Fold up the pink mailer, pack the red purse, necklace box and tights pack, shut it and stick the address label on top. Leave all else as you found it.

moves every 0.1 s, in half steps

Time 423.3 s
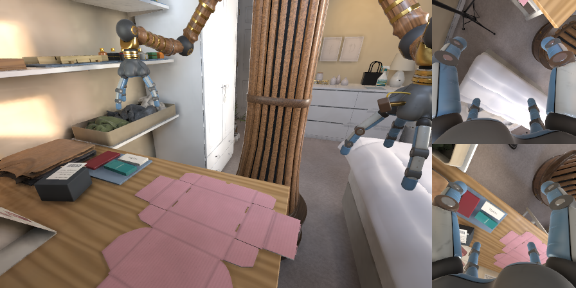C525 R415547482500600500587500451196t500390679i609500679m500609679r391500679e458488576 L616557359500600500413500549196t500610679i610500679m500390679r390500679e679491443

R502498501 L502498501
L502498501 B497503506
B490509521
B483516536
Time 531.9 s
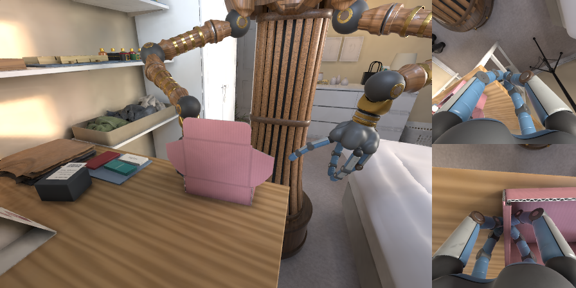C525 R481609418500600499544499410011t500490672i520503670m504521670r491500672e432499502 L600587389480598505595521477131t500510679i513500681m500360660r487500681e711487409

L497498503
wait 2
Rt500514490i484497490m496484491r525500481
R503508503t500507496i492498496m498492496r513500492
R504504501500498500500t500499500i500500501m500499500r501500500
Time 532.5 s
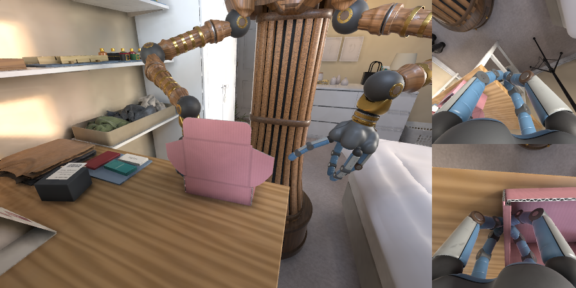C525 R481609418500600499544500410011t500490672i520503670m504521670r491500672e432499502 L599587389480598505595520477131t500510679i513500681m500360660r487500681e710487408

R506500502i501500500m500501500r499500500
R506498502500498500500t500499500i502500500m500502500r499500500
R506494502500498500500t500499499i502500500m500503500r499500499
R504484501500498500500t500498499i503499500m500503500r498500499
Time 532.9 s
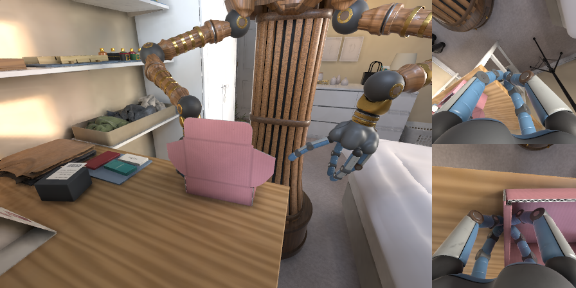C525 R482609418500600499546500411017t500487673i522504671m504523670r488500673e432499502 L599587389480598505595520477131t500510679i513500681m500360660r487500681e711487409

R502458501t500498499i504499500m500504500r498500499e494472492
R500434503t500498500i504499500m500502501
R500422503i502500500m499500500
R496422502t500494502i503499502m499502502r493500502
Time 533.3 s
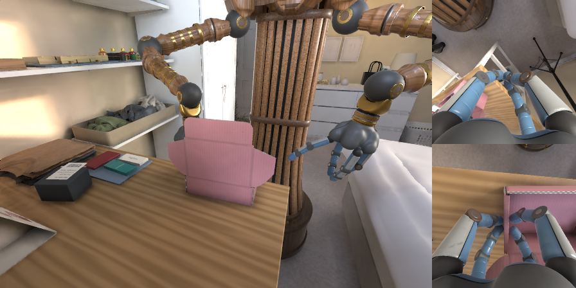C525 R482599418500600499546499411022t500484673i526503671m504526671r486499672e429492502 L599587389480598505595520477131t500510679i513500681m500360660r487500681e711487409

R483438504t500489504i506498505m498506505r486500504
R471458506t500488504i507498506m497507506r485501505e490472512
R476488506t500490504i506498505m497506505r489501504e495486506
R492514503i502499503m498503504r494500503
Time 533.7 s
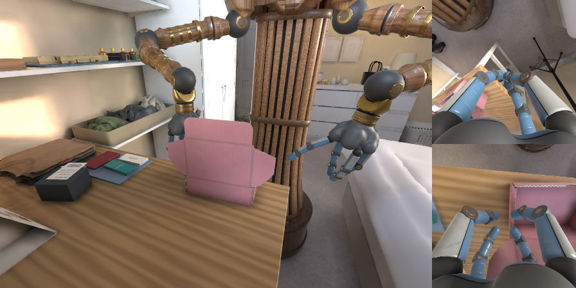C525 R477587419500600499546499411042t500471677i533501677m501532676r471500677e427486505 L599587389480598505595520477131t500510679i513500681m500360660r487500681e711487409

R500524503t500497501m499500502r497500501
R502518501i498499501r498500501
R500518503i498500501
R497522503
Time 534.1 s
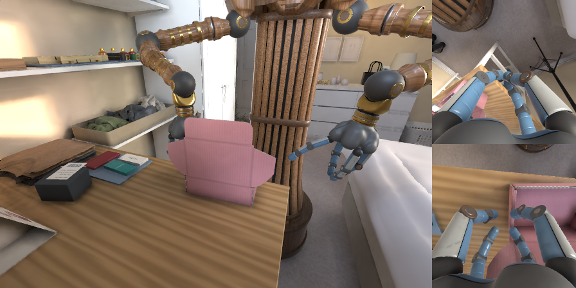C525 R478590419501600499546499411044t500469678i533499678m499532678r469500679e427488505 L600586389480598505595520477131t500510679i513500681m500360660r487500681e711487409

R496522505
R496516505i500502502m502501502
R500488516i501503503m504502503
R505458531i502503503e490468512 L499498502
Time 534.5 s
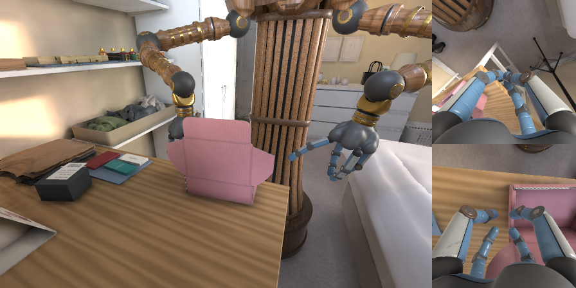C525 R478590420501600499546499411045t500468678i531500679m500532679r468500679e427488506 L599587389480598505595520477131t500510679i513500681m500360660r487500681e710487408

R515440553t500499501i501501501
R522446569i500500499m499499499
R515470550i500499499
R504490520m499500499
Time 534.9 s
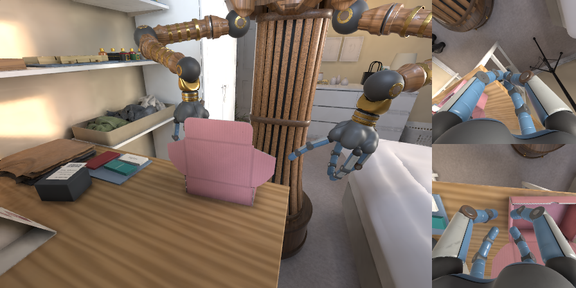C525 R481580431500600499546499411045t500467679i532501679m500532679r468500679e423481514 L599586389480598505595520477131t500510679i513500681m500360660r487500681e711487409

hold
hold
Rt500486499i508500499m500508499r507500500
Rt500482502i510500501m500510501r511500498
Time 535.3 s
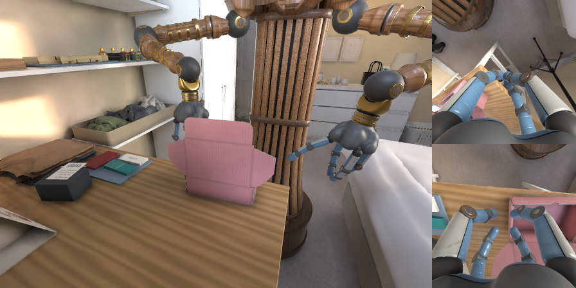C525 R481580431500600500546500411051t500464679i534500679m500534678r469500679e424481514 L599587389480598505595520477131t500510679i513500681m500360660r487500681e710487409

Rt500473505i517500505m500517505r516500493
Rt500473503i517500504m500517504r516500492
Rt500472501i517500503m500517503r515500491
Rt500474498i518500502m500518502r514500490
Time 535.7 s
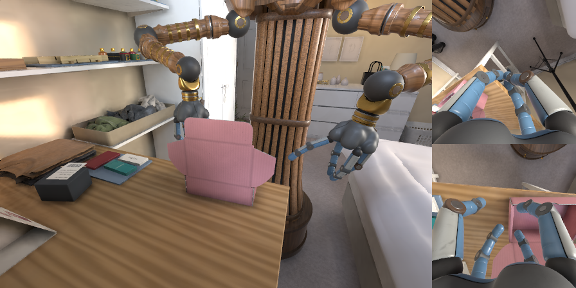C525 R481580431500600499546500411106t500429683i554500683m500554683r488500671e424481514 L599586389480598505595520477131t500510679i513500681m500360660r487500681e711487409

Rt500475496i518500501m500518501r514500490
Ri518500500m500516500r513500489
Ri518500500m500514499r513500489
Ri518500498m500513498r512500488
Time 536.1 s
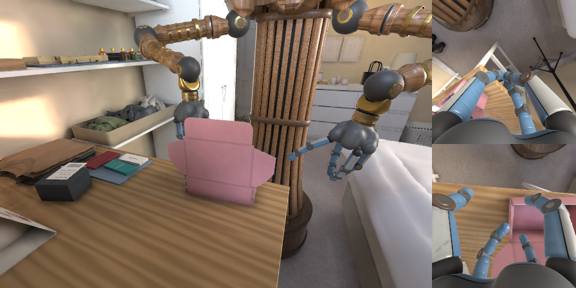C525 R481580431500600500546500411150t500405679i576500684m500574684r505500658e424481514 L599587389480598505595520477131t500510679i513500681m500360660r487500681e711487409

Rt500499500i518500498m500512498r511500489
Ri518500497m500512497r510500490
Ri518500496m500512497r508500492
Ri518500495m500509497
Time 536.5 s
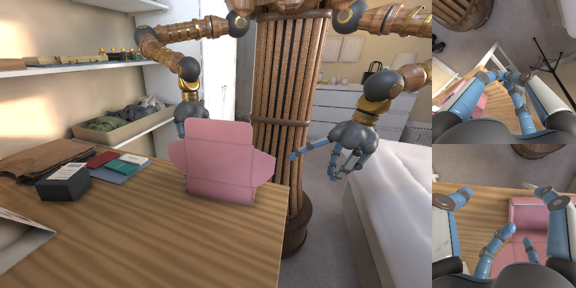C525 R481580431500600500546500411166t500404679i599500681m500589681r518500645e424481514 L599587389480598505595520477131t500510679i513500681m500360660r487500681e711487409

Ri518500494
R502498504i517500493
Ri517500492
Ri517500491
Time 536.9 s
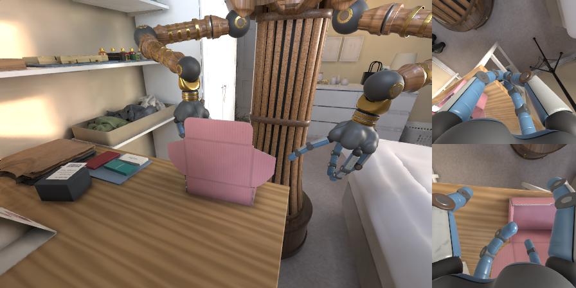C525 R481580431500600499546500411171t500404679i621500673m500594679r520500643e424481514 L599587389480598505595520477131t500510679i513500681m500360660r487500681e711487409

Ri515500491
Ri513500491
R478496510500506500500i509500493
R438490526500520500500e488488548
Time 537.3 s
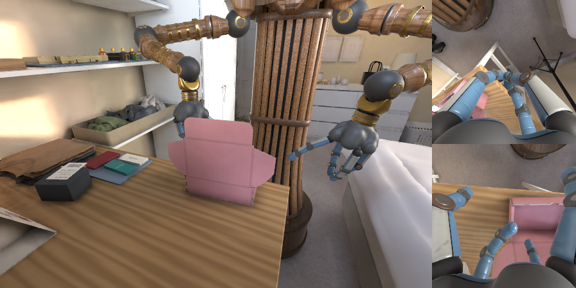C525 R479579432500600500545500410171t500404679i638500663m500594679r520500643e423481516 L599587389480598505595520477131t500510679i513500681m500360660r487500681e711487409

R409488535500528500500e484486571
R399492537500530500500e486486575
R400502533500528500500e491494566
R400512524501524498500e495506554
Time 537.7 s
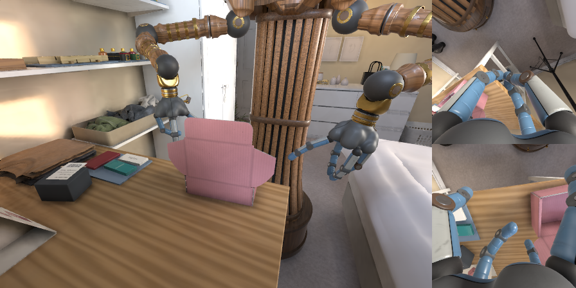C525 R458578439500600500524500403171t500404679i640500661m500594679r520500643e420478532 L599586389480598505595520477131t500510679i513500681m500360660r487500681e711487409

R401518520501522498500e498508546
R399520519500520500500e500510537
R401520520499520502500e501510533
R399520521499522502500e501508530
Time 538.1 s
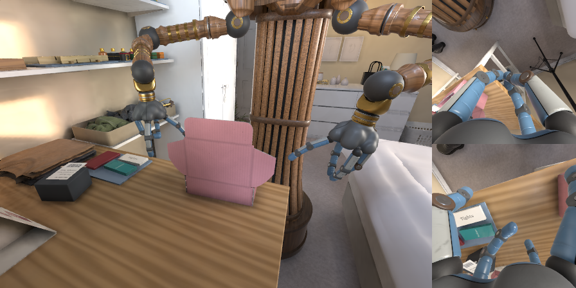C525 R436583443501600500509500400171t500404679i640500661m500594679r520500643e420480542 L599587389480598505595520477131t500510679i513500681m500360660r487500681e711487409

R399520521500522500500e502512523
R401520520500520500500e503516515
R399520519500522500500e504516511
R401520520499522502500e503518503
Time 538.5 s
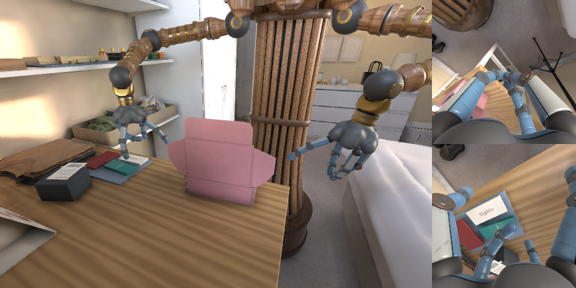C525 R414588448503600500492500400171t500403679i640500661m500594679r520500643e421483547 L599586389480598505595520477131t500510679i513500681m500360660r487500681e710487409

R401520520499520502500e503516500
R401520520499520502500e502516491
R401518520500522500500e503518484
R402520518500522500500e504522477
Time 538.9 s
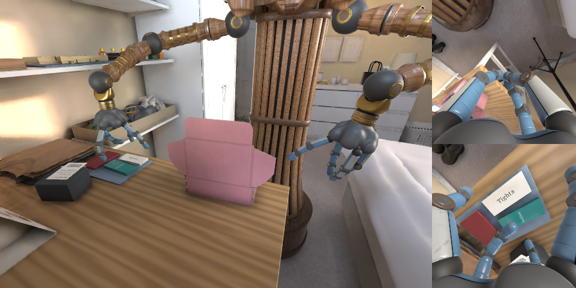C525 R391593452504600499476500403171t500403679i640500661m500594679r520500643e421486546 L599586389480598505595520477131t500510679i513500681m500360660r487500681e710487409

R402520518499522502500e504524471
R401520520500522503500e504522464
R426514515500516503500e503516463
R466506505
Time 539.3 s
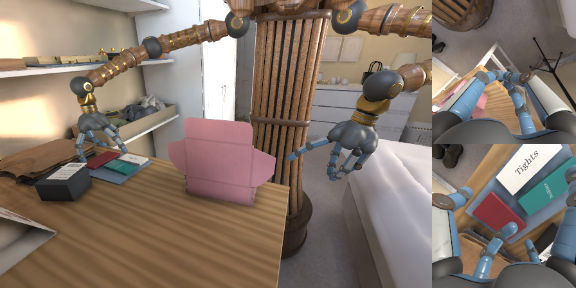C525 R371597456505600499462501408171t500403679i640500661m500594679r520500643e422491540 L599586389480598505595520477131t500510679i513500681m500360660r487500681e711487409

hold
hold
hold
hold
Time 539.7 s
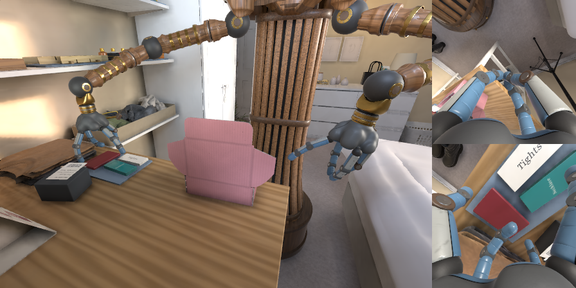C525 R370597456503600499461500408171t500403679i640500661m500594679r520500643e422491540 L599586389480598505595520477131t500510679i513500681m500360660r487500681e711487409

hold
R504496498
hold
hold
hold
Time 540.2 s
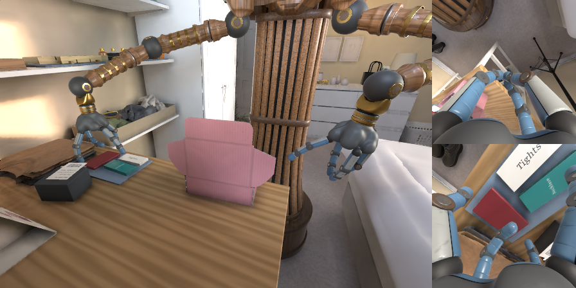C525 R370597456503600499462500408171t500403679i640500661m500594679r520500643e422491539 L599586389480598505595520477131t500510679i513500681m500360660r487500681e710487409

R498516499
R495534496
R497536497
R500526500
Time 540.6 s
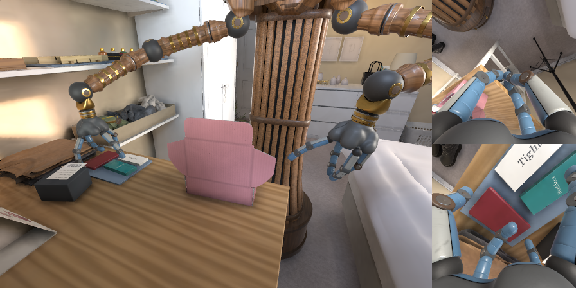C525 R369603455504600499462500408171t500403679i640500661m500594679r520500643e423495536 L599587389480598505595520477131t500510679i513500681m500360660r487500681e710487409

R502518501
R503516503
R503510503
hold
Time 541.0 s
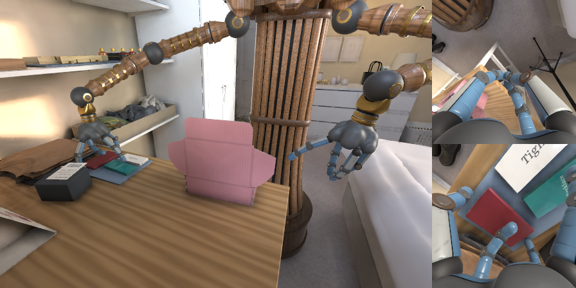C525 R369607455503600499462500408171t500403679i640500661m500594679r520500643e424497535 L599586389480598505595520477131t500510679i513500681m500360660r487500681e711487409

hold
R503496500
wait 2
Rt500516500m500482502
hold
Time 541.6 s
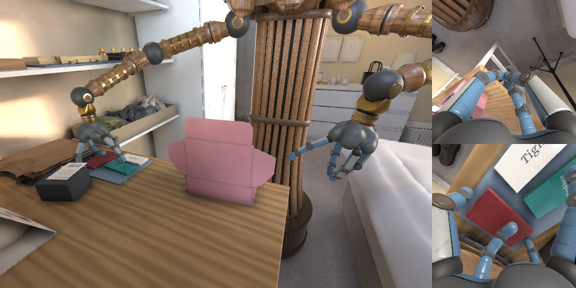C525 R369607455503600499462500408170t500404679i640500661m500594679r520500643e424497535 L599586389480598505595520477131t500510679i513500681m500360660r487500681e710487409

Rt500512500m500482502
Rt500506499m500482500
Rt500509499
Rt500512499
Rt500516499
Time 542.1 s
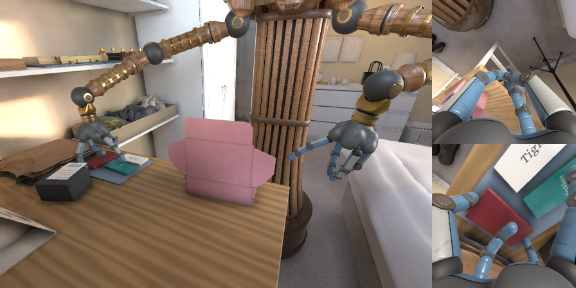C525 R369607455503600498462499408145t500417678i640500661m500582680r520500643e424497536 L599586389480598505595520477131t500510679i513500681m500360660r487500681e711487409

Rt500518499
Rt500520500
Rt500520501
hold
